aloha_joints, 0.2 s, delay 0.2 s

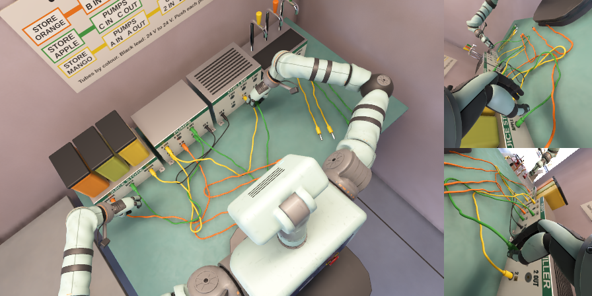R joints 47 83 -31 110 129 -73 -26, 475 -276 146, 14 -2 -99, 24 97 1, 9, tips 13 27 104, 17 49 105, 3 49 105. L joints 70 94 -64 106 151 -71 -54, 453 302 148, 12 -1 -99, 0 100 -1, 20, tips 12 -23 105, 18 -55 105, 3 -56 105. Torso joints 211. Base. Camera 47 120 1104, 36 -17 -92, -64 -76 -10
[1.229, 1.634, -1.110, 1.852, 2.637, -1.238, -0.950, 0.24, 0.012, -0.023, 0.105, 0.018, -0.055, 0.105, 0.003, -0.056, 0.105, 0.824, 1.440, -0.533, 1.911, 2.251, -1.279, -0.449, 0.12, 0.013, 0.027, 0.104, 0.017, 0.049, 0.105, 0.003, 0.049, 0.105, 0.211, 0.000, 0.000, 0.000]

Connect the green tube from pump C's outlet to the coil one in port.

[1.228, 1.636, -1.110, 1.854, 2.638, -1.237, -0.951, 0.24, 0.012, -0.023, 0.105, 0.018, -0.055, 0.105, 0.003, -0.056, 0.105, 0.868, 1.155, -0.637, 1.696, 2.180, -1.377, -0.681, 0.00, 0.015, 0.046, 0.097, 0.017, 0.038, 0.101, 0.003, 0.044, 0.104, 0.211, 0.000, 0.000, 0.000]
